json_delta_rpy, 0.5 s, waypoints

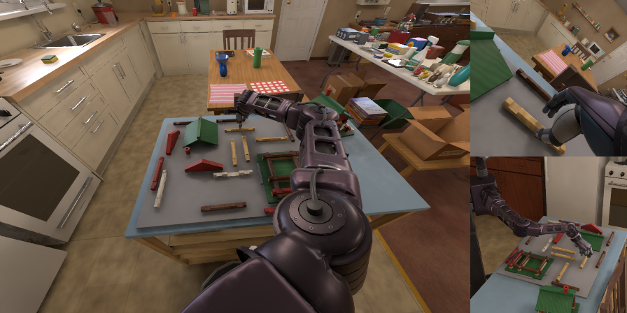R 535 -514 880, 0 0 -100, 77 -64 0, 27, tips 13 20 105, 20 59 106, 6 59 105, -8 34 56, -18 33 50. Base. Head -45 49. Camera 106 -58 1358, 47 -46 -76, -70 -71 0

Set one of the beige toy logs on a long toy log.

{"arm": {"position": {"x": 0.7, "y": 0.0, "z": -29.6}, "thumb": {"thumb_x": 0.2, "thumb_y": 0.0, "thumb_z": 0.0}, "middle": {"middle_x": 0.0, "middle_y": 0.7, "middle_z": 0.0}, "ring": {"ring_x": 0.0, "ring_y": 0.2, "ring_z": -0.4}, "little": {"little_x": 0.9, "little_y": -0.5, "little_z": 0.5}}}
